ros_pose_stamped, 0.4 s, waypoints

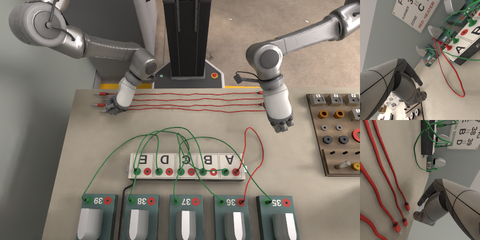R 481 -306 47, 0 -82 -58, 100 0 0, 8, tips 16 33 134, 17 68 135, 7 47 80, -10 44 72. L 599 292 152, 4 40 -92, -99 -11 -10, 8, tips 16 -33 134, 17 -68 136, 7 -47 80, -11 -44 71. Base. Camera 888 8 844, -40 -4 -92, -1 100 -4
right_pose: {position: {x: 0.4809, y: -0.3061, z: 0.0466}, orientation: {x: 0.628, y: 0.627, z: -0.326, w: 0.325}}
right_gripper: {position: 0.0081}
right_thumb: {thumb_x: 0.0157, thumb_y: 0.0334, thumb_z: 0.1341}
right_index: {index_x: 0.0165, index_y: 0.0682, index_z: 0.1354}
right_middle: {middle_x: 0.0067, middle_y: 0.0472, middle_z: 0.0797}
right_ring: {ring_x: -0.0105, ring_y: 0.0437, ring_z: 0.0716}
left_pose: {position: {x: 0.5994, y: 0.2924, z: 0.1520}, orientation: {x: -0.736, y: 0.645, z: 0.118, w: 0.168}}
left_gripper: {position: 0.0082}
left_thumb: {thumb_x: 0.0157, thumb_y: -0.0334, thumb_z: 0.1340}
left_index: {index_x: 0.0168, index_y: -0.0684, index_z: 0.1356}
left_middle: {middle_x: 0.0068, middle_y: -0.0472, middle_z: 0.0802}
left_ring: {ring_x: -0.0109, ring_y: -0.0436, ring_z: 0.0713}
base: {forward: 0.0000, left: 0.0000, turn_left: 0.000}

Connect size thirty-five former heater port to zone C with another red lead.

right_pose: {position: {x: 0.4809, y: -0.3061, z: 0.0464}, orientation: {x: 0.628, y: 0.627, z: -0.326, w: 0.325}}
right_gripper: {position: 0.0080}
right_thumb: {thumb_x: 0.0158, thumb_y: 0.0327, thumb_z: 0.1341}
right_index: {index_x: 0.0165, index_y: 0.0682, index_z: 0.1355}
right_middle: {middle_x: 0.0070, middle_y: 0.0474, middle_z: 0.0797}
right_ring: {ring_x: -0.0105, ring_y: 0.0439, ring_z: 0.0712}
left_pose: {position: {x: 0.4990, y: 0.3325, z: 0.0807}, orientation: {x: -0.649, y: 0.632, z: 0.296, w: 0.305}}
left_thumb: {thumb_x: 0.0154, thumb_y: -0.0330, thumb_z: 0.1339}
left_index: {index_x: 0.0167, index_y: -0.0682, index_z: 0.1356}
left_middle: {middle_x: 0.0067, middle_y: -0.0472, middle_z: 0.0799}
left_ring: {ring_x: -0.0110, ring_y: -0.0434, ring_z: 0.0707}
base: {forward: 0.0000, left: -0.0001, turn_left: 0.000}
